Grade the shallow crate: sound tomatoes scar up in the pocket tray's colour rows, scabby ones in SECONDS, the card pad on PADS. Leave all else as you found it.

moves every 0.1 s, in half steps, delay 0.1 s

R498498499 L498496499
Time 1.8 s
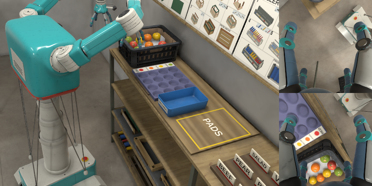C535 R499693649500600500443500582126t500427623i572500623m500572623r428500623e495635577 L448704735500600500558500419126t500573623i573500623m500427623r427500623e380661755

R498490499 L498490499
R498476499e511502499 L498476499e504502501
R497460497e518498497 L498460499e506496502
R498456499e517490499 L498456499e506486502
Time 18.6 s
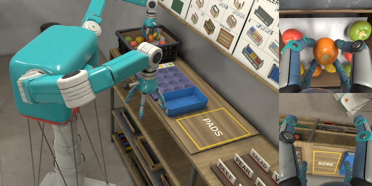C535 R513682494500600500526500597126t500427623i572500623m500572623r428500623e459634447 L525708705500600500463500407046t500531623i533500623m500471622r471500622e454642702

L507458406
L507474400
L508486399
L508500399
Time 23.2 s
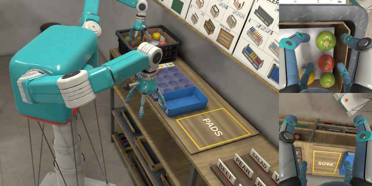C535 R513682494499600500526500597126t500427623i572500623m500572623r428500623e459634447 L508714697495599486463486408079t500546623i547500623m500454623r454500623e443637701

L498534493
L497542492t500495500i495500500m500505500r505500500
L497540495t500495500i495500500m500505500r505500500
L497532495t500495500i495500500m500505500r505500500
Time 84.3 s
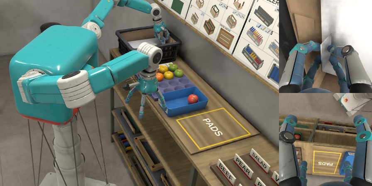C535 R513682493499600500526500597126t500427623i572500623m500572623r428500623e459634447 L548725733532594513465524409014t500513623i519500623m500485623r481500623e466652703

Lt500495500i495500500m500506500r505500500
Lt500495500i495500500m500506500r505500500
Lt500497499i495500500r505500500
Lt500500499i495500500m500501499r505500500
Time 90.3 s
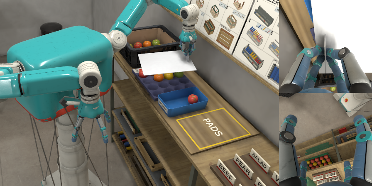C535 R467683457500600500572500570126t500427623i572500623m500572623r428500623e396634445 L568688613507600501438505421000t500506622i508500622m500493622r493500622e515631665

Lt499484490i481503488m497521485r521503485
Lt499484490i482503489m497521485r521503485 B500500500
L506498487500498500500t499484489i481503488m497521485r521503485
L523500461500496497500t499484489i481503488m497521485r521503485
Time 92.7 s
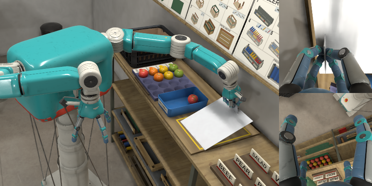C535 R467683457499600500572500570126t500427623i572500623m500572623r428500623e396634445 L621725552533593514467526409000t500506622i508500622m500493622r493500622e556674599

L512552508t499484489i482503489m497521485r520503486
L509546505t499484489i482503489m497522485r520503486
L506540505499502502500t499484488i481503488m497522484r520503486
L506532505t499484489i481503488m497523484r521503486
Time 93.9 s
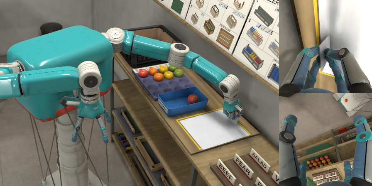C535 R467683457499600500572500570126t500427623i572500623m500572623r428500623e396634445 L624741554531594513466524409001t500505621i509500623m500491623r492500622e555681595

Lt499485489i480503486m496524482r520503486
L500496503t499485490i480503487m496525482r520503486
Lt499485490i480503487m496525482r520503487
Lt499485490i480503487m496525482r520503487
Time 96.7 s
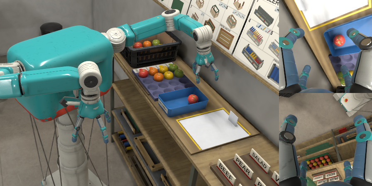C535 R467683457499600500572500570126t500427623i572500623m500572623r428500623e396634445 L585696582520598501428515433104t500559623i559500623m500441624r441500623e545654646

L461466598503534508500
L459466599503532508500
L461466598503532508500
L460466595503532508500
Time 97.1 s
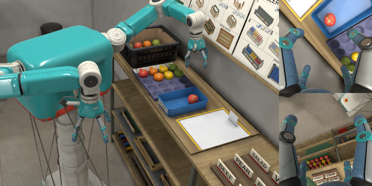C535 R467683457499600500572500570126t500427623i572500623m500572623r428500623e396634445 L577689603515599499413513453104t500559623i559500623m500441624r441500623e528643663

L463468592503532508500e420466544
L469474579503528508500
L476480559502520507500
L487488531
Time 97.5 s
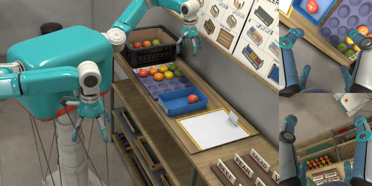C535 R467683457499600500572500570126t500427623i572500623m500572623r428500623e396634445 L570684620509600498404508472104t500559623i559500623m500441624r441500623e513637670

L497494510500504500500
hold
hold
B500500501
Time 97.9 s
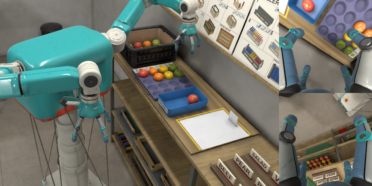C535 R467683457499600500572500570126t500427623i572500623m500572623r428500623e396634445 L569683621509600498404508473104t500559623i559500623m500441624r441500623e512637671

B500500508
B500500521
L497498503500498500500 B500500535
R500496503 B500501546
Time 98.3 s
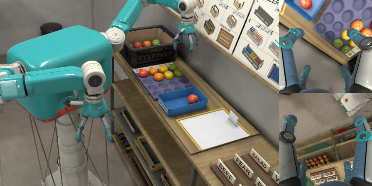C535 R474682460500600500567500575126t500427623i572500623m500572623r428500623e403634443 L564683631509600499406508466104t500559623i559500623m500441624r441500623e506637675

L499498502 B500503556
B500504566
R500498503 L499498504 B500505573
B500507575
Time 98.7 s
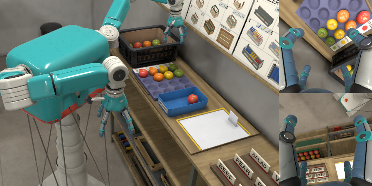C535 R493682471499600500551500586126t500427623i572500623m500572623r428500623e425634441 L548683657509600501415508448104t500559623i559500623m500441624r441500623e483637688

B501509574
B501511570
B501513564
B501515556
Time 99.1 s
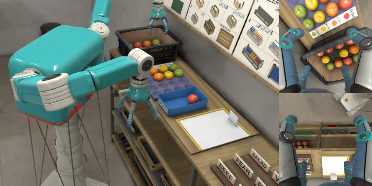C535 R511682487499600500532500595126t500427623i572500623m500572623r428500623e452634443 L526683680509600503428508431104t500559623i559500623m500441624r441500623e455637697

B501517543
L503498497 B501519530
L503498497 B500520519
R498498499
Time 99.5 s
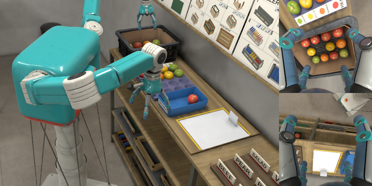C535 R518683493499600500524500597126t500427623i572500623m500572623r428500623e464634446 L518683687508600503433508426104t500559623i559500623m500441624r441500623e443637698

hold
R496496499 L499496502
hold
hold
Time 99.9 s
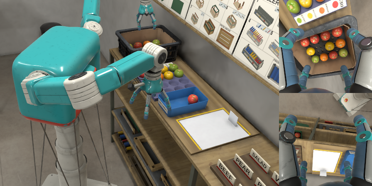C535 R518682493500600500524500597126t500427623i572500623m500572623r428500623e464634446 L518683687508600503433508426104t500559623i559500623m500441624r441500623e443637699

L498498499
hold
hold
hold
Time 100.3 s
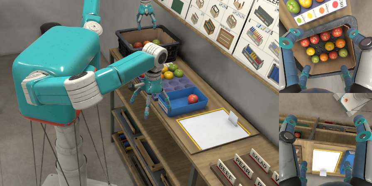C535 R518682493500600500524500597126t500427623i572500623m500572623r428500623e465634446 L518683687508600503433508426104t500559623i559500623m500441624r441500623e443637699

L490518518t500497500i498500500m500501500r502500500 B500500500
L480540536499498502500t500489500i490500500m500509500r510500500
L473556550496490507500t500488500i488500500m500511500r512500500
L466564558494482510500t500494500i499500500m500505500r501500500
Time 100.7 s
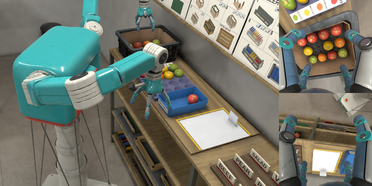C535 R518682493499600500524500597126t500427623i572500623m500572623r428500623e465634446 L514693695505600502437504423085t500549623i550500623m500449624r450500623e439636698

L465570562493476515500i494500500m500505500r506500500
L466572563493472518500t500505500i497500500m500502500r504500500
L469576560494472519500t500501500i496500500m500504500
L470580553494474519500t500498500
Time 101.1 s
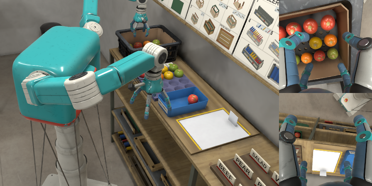C535 R518682493500600500524500597126t500427623i572500623m500572623r428500623e465634446 L506710708492600496454493412085t500551624i547500623m500452624r453500623e441636698

L473578540497480516500t500497500i496500500m500503500r504500500
L479574527499484510500t500490499i485500498m500514498r515500498
L485560514499492504500t500499500i497500500m500503500r503500500
L490542505t500500499i504500500m500497500r496500500
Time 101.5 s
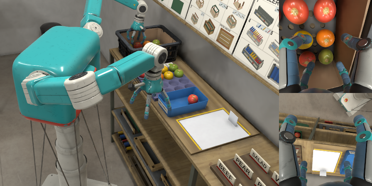C535 R518682493499600500524500597126t500427623i572500623m500572623r428500623e465634446 L502724713486599494463489408070t500544623i539500622m500460623r461500622e447639700

L496522499t500503500
hold
hold
hold
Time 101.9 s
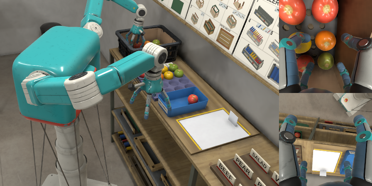C535 R518682493499600500524500597126t500427623i572500623m500572623r428500623e465634446 L502727713486599494463489408079t500547623i546500623m500454623r454500623e448639700

hold
hold
L500498500
hold
L500498500
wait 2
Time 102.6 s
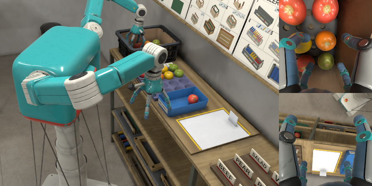C535 R518682493499600500524500597126t500427623i572500623m500572623r428500623e465634446 L502727713486599494463489408079t500547623i546500623m500454623r454500623e448639700

L497516497t500495500i495500500m500505500r505500500
L495536496
L493544496t500495500i495500500m500505500r505500500
L493540496t500495500i495500500m500505500r505500500
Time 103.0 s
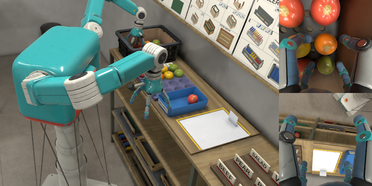C535 R518682493499600500524500597126t500427623i572500623m500572623r428500623e465634446 L501733713486599494463489408070t500542623i542500623m500458623r458500623e450641700

L493532496t500495500i495500500m500505500r505500500
L495524496t500495500i495500500m500505500r505500500
Lt500495500i495500500m500505500r505500500
Lt500495500i495500500m500505500r505500500
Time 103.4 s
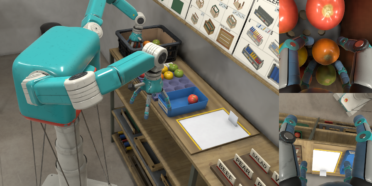C535 R518682493499600500524500597126t500427623i572500623m500572623r428500623e465634446 L500739712486599494463489408058t500536623i536500623m500464623r464500623e452642701

L500498500t500495500i495500500m500505500r505500500
Lt500495500i495500500m500505500r505500500
Lt500495500i495500500m500505500r501500500
Lt500499500i501500500m500505500r499500500
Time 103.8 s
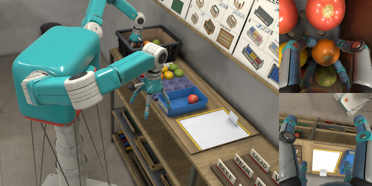C535 R518682493499600500524500597126t500427623i572500623m500572623r428500623e465634446 L500739712486599494463489408049t500531624i533500623m500468624r466500623e452642701

Lt500498499i497500499m500503499r503500499
Lt500494498i492500498m500508497r510500498
L497494500t500490497i486500496m500512496r515500496
L500476500t500490497i485500496m500513496r515500496
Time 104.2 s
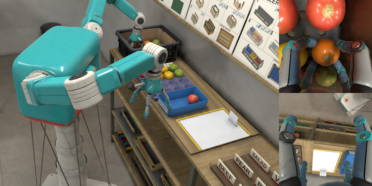C535 R518682493499600500524500597126t500427623i572500623m500572623r428500623e465634446 L500738712486599494463489408046t500530623i532500623m500470623r468500623e452642701

L506452500m500513496e480494499
L508428497i487500496r513500496
L511412491
L517404480502498501500
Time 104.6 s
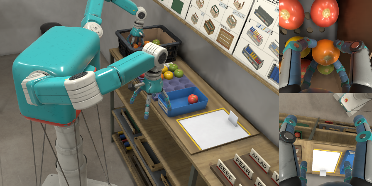C535 R518682493499600500524500597126t500427623i572500623m500572623r428500623e465634446 L502725711486599494463489408045t500530623i531500623m500471623r469500623e447639700

L527404465
L534416448500500500500
L540430435
L544446422
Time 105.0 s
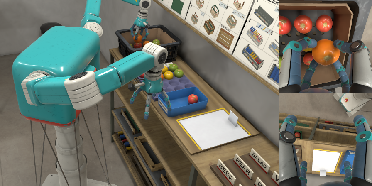C535 R518682493500600500524500597126t500427623i572500623m500572623r428500623e465634446 L511706698486599494463489408045t500530623i531500623m500471623r469500623e447638699

L546462413500500500500
L549476410
L550486406
L550490406
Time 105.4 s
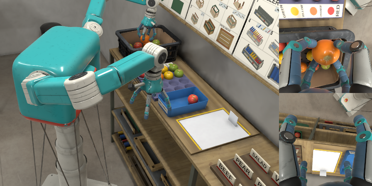C535 R518682493500600500524500597126t500427623i572500623m500572623r428500623e465634446 L522701678486599494463489408045t500530623i531500623m500471623r469500623e458643700

L547490406501500498500
L548490404
L548490404
L548494404498500499500e587532472
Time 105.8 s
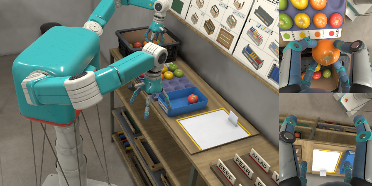C535 R518682493500600500524500597126t500427623i572500623m500572623r428500623e465634446 L531700659486599495463490408045t500530623i531500623m500471623r469500623e476651698

L547500406
L544514409
L542532412
L535554422
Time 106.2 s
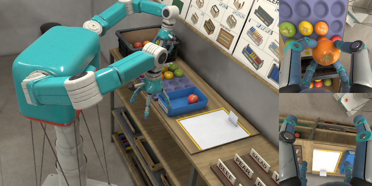C535 R518682493500600500524500597126t500427623i572500623m500572623r428500623e465634446 L541704639486599495463490408045t500530623i531500623m500471623r469500623e494658689

L525570434500500497500
L515584452
L507588467
L501584480
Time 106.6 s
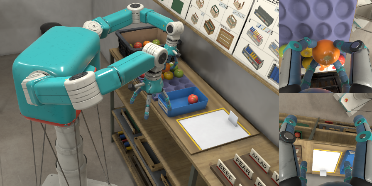C535 R518682493500600500524500597126t500427623i572500623m500572623r428500623e465634446 L546722628487599495463490408045t500530623i531500623m500471623r469500623e503668683

L496574489
L495562493
L495550496
L497538497e503512497
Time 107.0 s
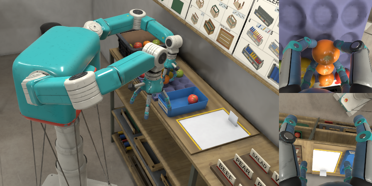C535 R518682493499600500524500597126t500427623i572500623m500572623r428500623e465634446 L545737626487599495463490408045t500530623i531500623m500471623r469500623e504674682

L497526497i487501496r512501496
L498510499i487501496r512501496
L497502500i487501496r512501496
Li487501496r512501497
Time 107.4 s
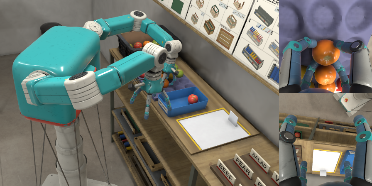C535 R518682493499600500524500597126t500427623i572500623m500572623r428500623e465634446 L545741626487599495463490408045t500530623i531500623m500471623r469500622e504675681

Li487501496r512501497
Lt500493498i490501497m500509497r509501498
L499496502t500498499i497500499m500503499r503500499
Lt500501500i501500500m500499500r499500500
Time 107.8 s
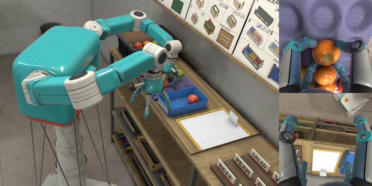C535 R518683493499600500524500597126t500427623i572500623m500572623r428500623e465634446 L545741626487599495463490408046t500530623i531500623m500470623r468500623e504675681

L500494500t500502500i502500500m500498500r498500500
L500490500t500503500i503500500m500497500r497500500
L499472502t500504500i504500500m500496500r496500500
L499450507t500512500i512500500m500488500r488500500
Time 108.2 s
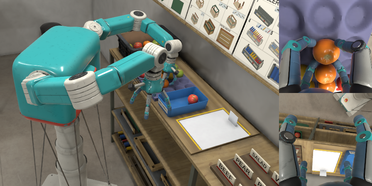C535 R518683493499600500524500597126t500427623i572500623m500572623r428500623e465634446 L545738626487599495463490408052t500534623i534500623m500467623r465500623e504674681

L496428517501500498500t500513500i512500500m500486500
L491414529501500496500r491500500
L485414548501500496500
L479420567503500497500
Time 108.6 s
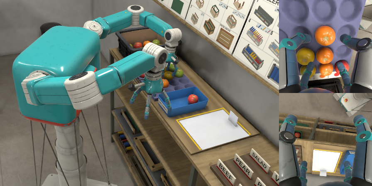C535 R518682493499600500524500597126t500427623i572500623m500572623r428500623e465634446 L544720634490599496463492407078t500546623i546500623m500454623r454500623e499666686

L472436584503500497500
L469454595501500496500
L465468599501500496500
L464478601503500497500
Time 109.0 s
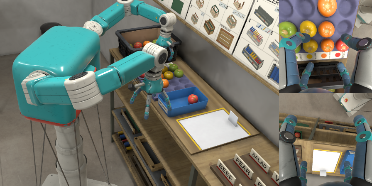C535 R518682493499600500524500597126t500427623i572500623m500572623r428500623e465634446 L537711655493600497463495407079t500546623i546500623m500454623r454500623e483656696

L462484602503500497500
L464488603501500496500
L464488603502500494500
L464488603
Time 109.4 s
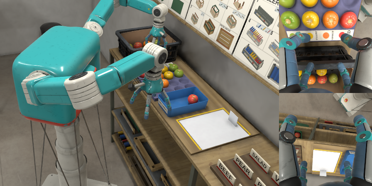C535 R518682493499600500524500597126t500427623i572500623m500572623r428500623e465634446 L530709674497600498463497407079t500546623i546500623m500454623r454500623e465646700

L464488603503500497500
L464490603503500497500e442474497
L464496603503500497500e452482498
L465504602501500496500e461486496
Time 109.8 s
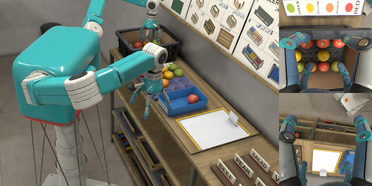C535 R518682493499600500524500597126t500427623i572500623m500572623r428500623e465634446 L522707700499600500462500407079t500546623i546500623m500454623r454500623e452640700

L466522598
L470542587
L477560567
L483570544
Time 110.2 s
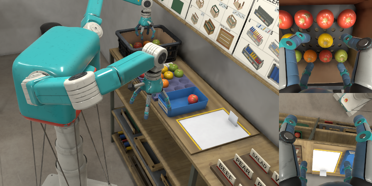C535 R518682493500600500524500597126t500427623i572500623m500572623r428500623e465634446 L516718717500600500462500407079t500546623i546500623m500454623r454500623e449639700

L492562522
L495546509
L499524502
hold
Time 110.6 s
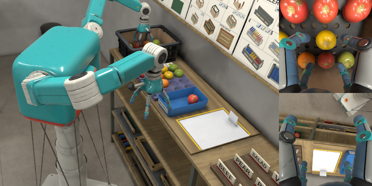C535 R518682493499600500524500597126t500427623i572500623m500572623r428500623e465634446 L515726719500600500462500407079t500546623i546500623m500454623r454500623e453641700

hold
hold
L498516499t500495500i495500500m500505500r505500500
L498536499
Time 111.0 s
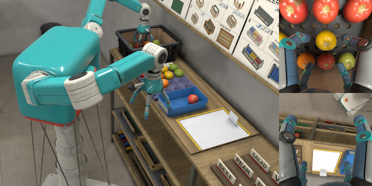C535 R518682493500600500524500597126t500427623i572500623m500572623r428500623e465634446 L515729719500600500462500407075t500544623i544500623m500455623r455500623e453642701

L498544499499500502500t500495500i495500500m500505500r505500500
L499540502t500495500i495500500m500505500r505500500
L499534502t500495500i495500500m500505500r505500500
L497524500t500495500i495500500m500505500r505500500
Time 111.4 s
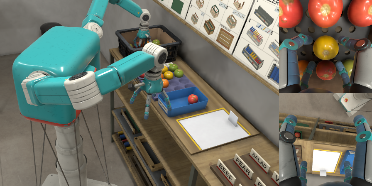C535 R518682493499600500524500597126t500427623i572500623m500572623r428500623e465634446 L515738719499600500462500407063t500538623i538500623m500461623r461500623e457645701

L498512499t500495500i495500500m500505500r505500500
Lt500495500i495500500m500505500r505500500
Lt500495500i495500500m500505500r505500500
Lt500495500i495500500m500505500r505500500
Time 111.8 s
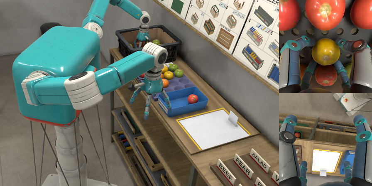C535 R518682493499600500524500597126t500427623i572500623m500572623r428500623e465634446 L515739719500600500462500407052t500532623i533500623m500467623r466500623e458645701

Lt500495500i495500500m500505500r505500500
Lt500499500i498500500m500502500r502500500
Lt500496498i493500498m500507498r507500498
Lt500492497i488500496m500512496r512500496
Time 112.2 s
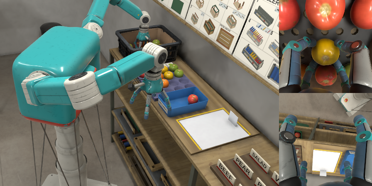C535 R518682493499600500524500597126t500427623i572500623m500572623r428500623e465634446 L515739719500600500462500407050t500531623i532500623m500468623r468500623e457645701

Lt500490497i486500496m500514496r514500496
Li487500496m500513496
L500484500
L500464500
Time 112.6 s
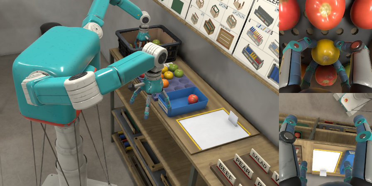C535 R518682493499600500524500597126t500427623i572500623m500572623r428500623e465634446 L515738719499600500462500407046t500530623i531500623m500469623r470500623e457645701

L501438496
L503418490
L508406481
L513404469
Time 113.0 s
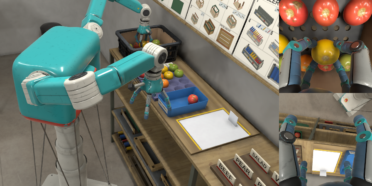C535 R518682493499600500524500597126t500427623i572500623m500572623r428500623e465634446 L516722717500600500462500407046t500529623i531500623m500469623r470500623e452640700

L522410453e487494500
L532420438
L538438425
L543458416
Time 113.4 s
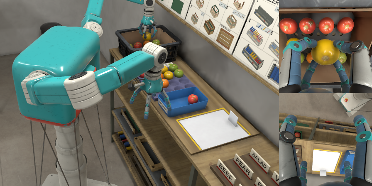C535 R518682493500600500524500597126t500427623i572500623m500572623r428500623e465634446 L523705704500600500462500407046t500529623i531500623m500469623r470500623e452640700

L547470409500500500500
L547480406
L547488406
L547490406
